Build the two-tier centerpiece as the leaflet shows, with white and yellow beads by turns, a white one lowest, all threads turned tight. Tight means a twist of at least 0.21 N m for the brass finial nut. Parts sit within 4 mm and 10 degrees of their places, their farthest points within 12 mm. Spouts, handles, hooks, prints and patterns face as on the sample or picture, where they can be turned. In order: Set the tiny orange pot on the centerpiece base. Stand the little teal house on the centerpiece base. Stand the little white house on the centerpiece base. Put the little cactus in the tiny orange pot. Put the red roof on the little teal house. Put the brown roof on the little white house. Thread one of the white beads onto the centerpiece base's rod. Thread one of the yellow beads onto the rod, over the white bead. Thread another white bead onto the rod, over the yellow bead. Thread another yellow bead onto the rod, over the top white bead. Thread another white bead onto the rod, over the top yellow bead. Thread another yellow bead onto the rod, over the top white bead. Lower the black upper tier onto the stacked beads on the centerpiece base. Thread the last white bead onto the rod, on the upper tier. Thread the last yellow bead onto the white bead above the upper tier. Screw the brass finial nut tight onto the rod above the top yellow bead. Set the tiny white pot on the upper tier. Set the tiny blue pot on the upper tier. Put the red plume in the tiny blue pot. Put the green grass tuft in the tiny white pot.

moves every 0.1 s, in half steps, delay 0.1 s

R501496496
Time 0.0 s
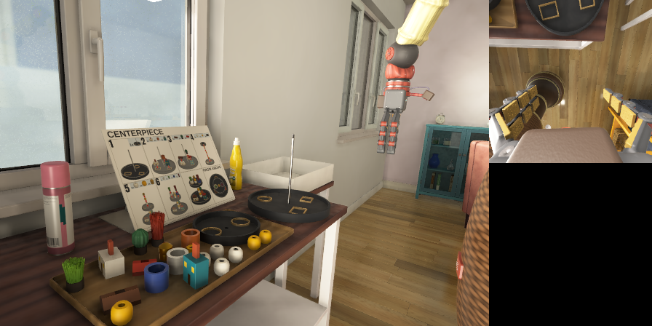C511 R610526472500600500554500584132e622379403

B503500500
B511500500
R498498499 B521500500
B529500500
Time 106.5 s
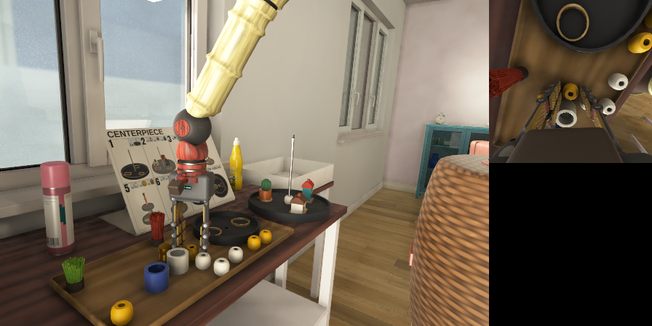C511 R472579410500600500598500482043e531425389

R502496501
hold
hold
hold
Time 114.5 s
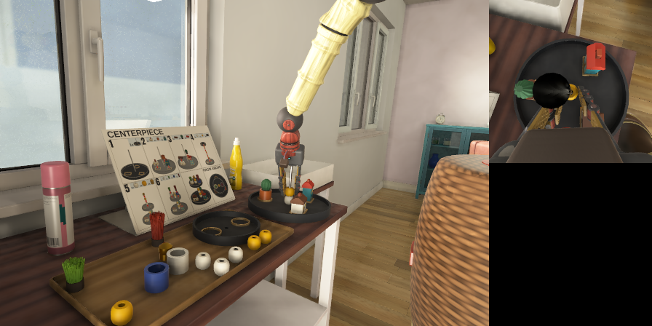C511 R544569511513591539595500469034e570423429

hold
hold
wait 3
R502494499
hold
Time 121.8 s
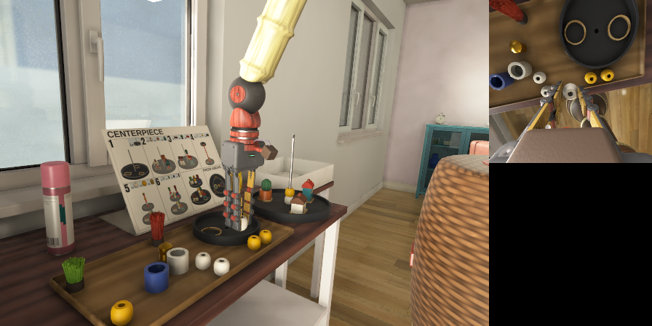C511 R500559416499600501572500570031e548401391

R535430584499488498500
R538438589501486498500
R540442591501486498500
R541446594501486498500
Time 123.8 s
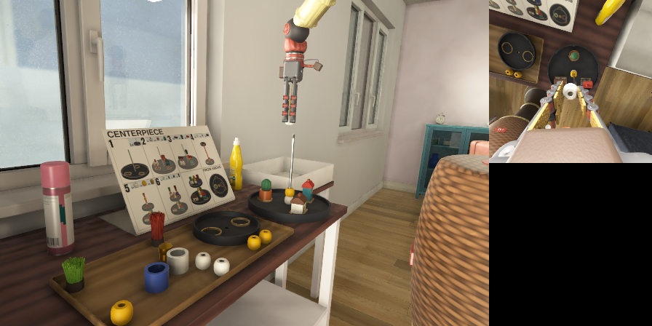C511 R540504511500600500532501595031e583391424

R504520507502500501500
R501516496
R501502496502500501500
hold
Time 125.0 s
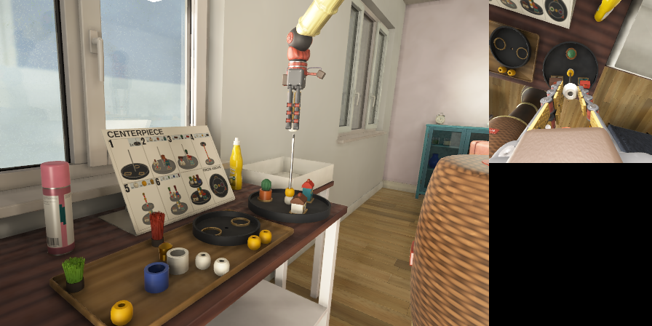C511 R543511512500600500531500595031e584393427

R503522497
R501530496501500504500
R501542496505500512500
R505554495507500520500
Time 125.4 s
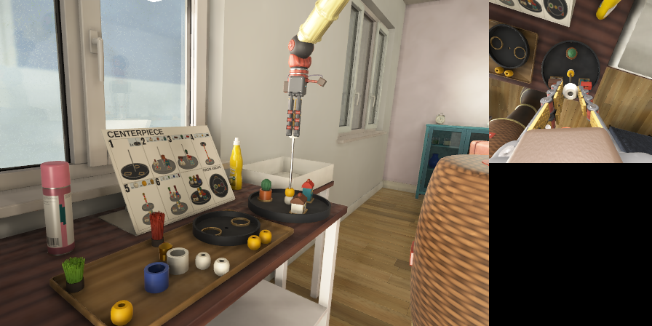C511 R544516512499600500531500595031e584395428

R506560493509500529500
R505562495512500534500
R505562495512500534500
R505562497510500532500
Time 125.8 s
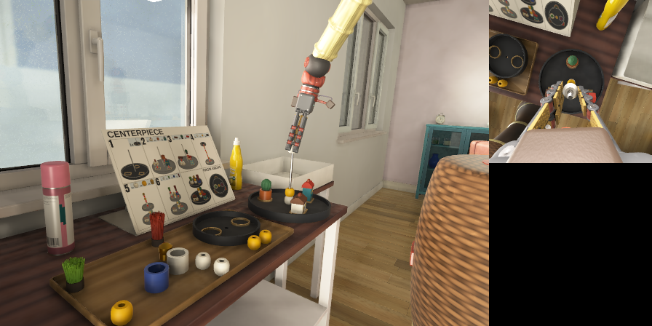C511 R545531512477597507530500595031e589397430

R505566497509500527500
R505570497507500519500
R503570497
R501570496
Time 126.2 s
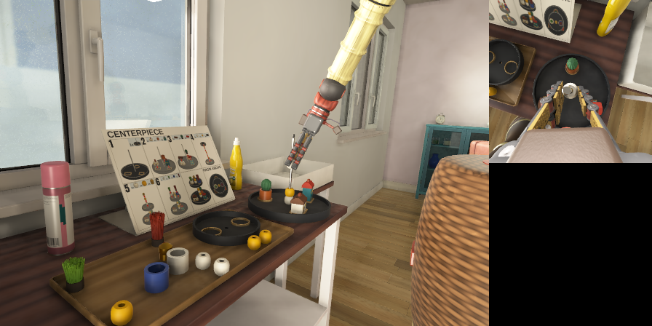C511 R546546512462592512530500595031e593404434

R501568498
R501560496
R501540496
R501520496
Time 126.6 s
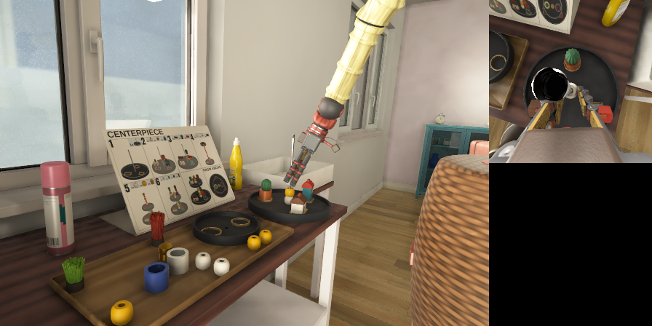C511 R545560512462592512530500595031e592415439

R501504496
hold
hold
hold
hold
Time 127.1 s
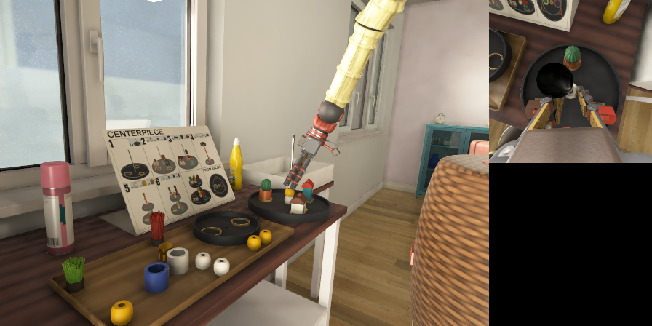C511 R545562512461591512530500595031e592417439

hold
R499496496
R500496494
hold
hold
R501496496500500500512
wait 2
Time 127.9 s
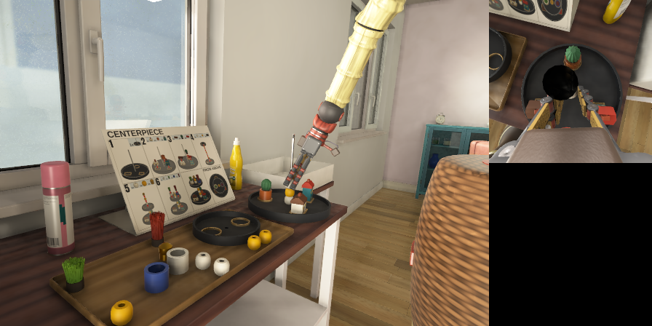C511 R545562511462591512530500595031e592417439

hold
hold
hold
hold
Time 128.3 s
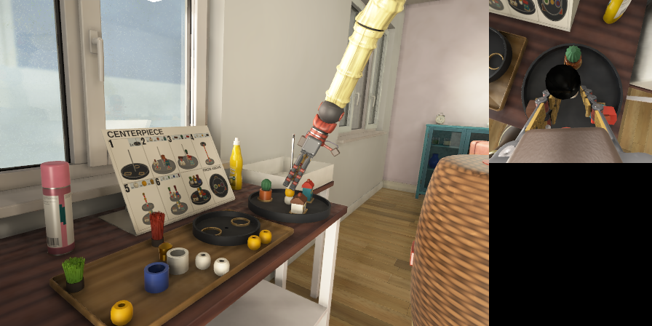C511 R545562511462592512530500595043e592417439

hold
R510478494
R521456491
R541432486
R553422479
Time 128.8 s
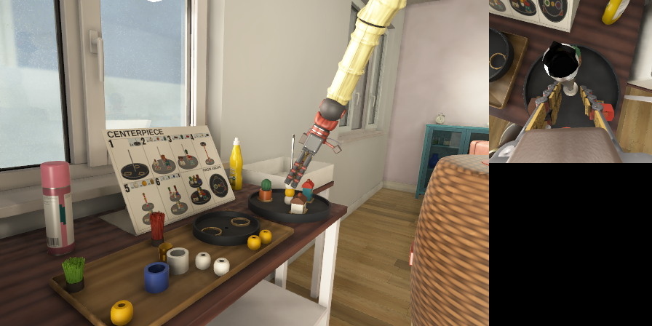C511 R547558511461591512530500595043e593413438

R543420480
R520426479500498500500
R491438458499490498500
R469452430497482495500
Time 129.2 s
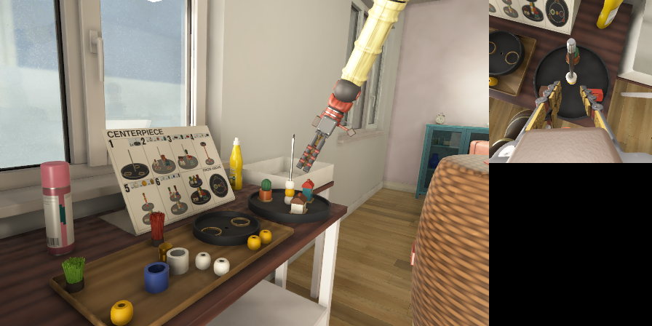C511 R555543507461591513530499595043e599401430

R456470408498478493500
R455486397498476491500
R456498393498474491500
R456504395498474493500
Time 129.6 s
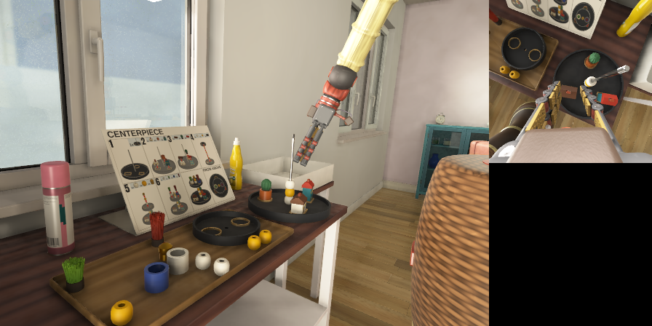C511 R548536492463593507518499598043e595393420

R453508396498474493500
R453510396498474493500
R454510394500474494500
R453508396500474494500
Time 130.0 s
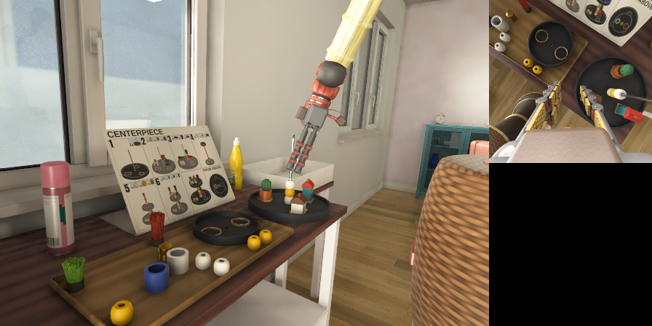C511 R537539468469595499497500600043e589390411

R451508398500474494500
R451510398500474494500
R448510399502474494500
R445508403502474494500
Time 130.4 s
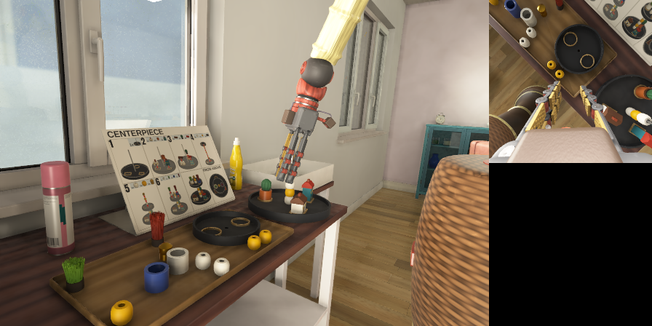C511 R528541449474596495481500598043e581388403

R443508404502474494500
R442510406502476494500
R440510407502476494500
R437508409502474494500
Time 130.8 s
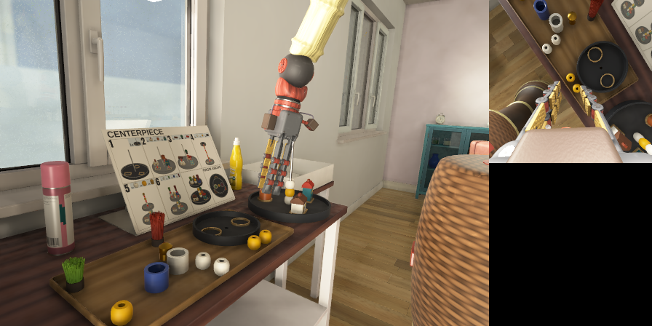C511 R515543429480598493462499593043e571388394

R435508410502474494500
R435510412502474494500
R430508415501474496500
R429508417503474497500
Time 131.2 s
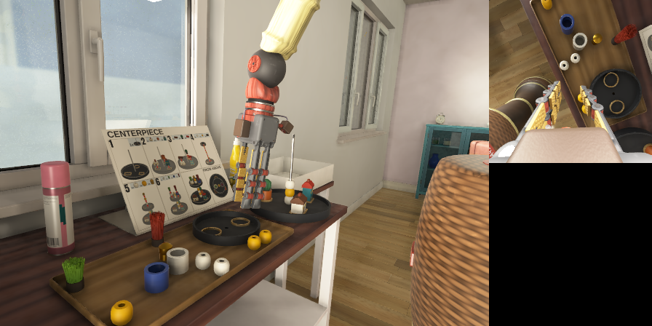C511 R499547407488599492444500583043e560390386

R429508419503476497500
R426508420503476497500
R426508420503474497500
R426508420505474497500
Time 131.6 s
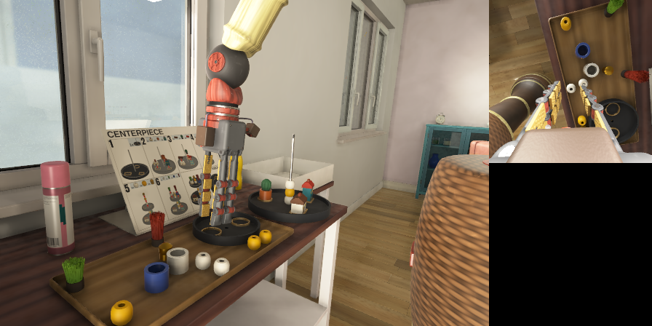C511 R483549389494600494430500571043e548395376

R428512421505476497500
R426514422505476497500
R428522423503476497500
R431534426502476499500
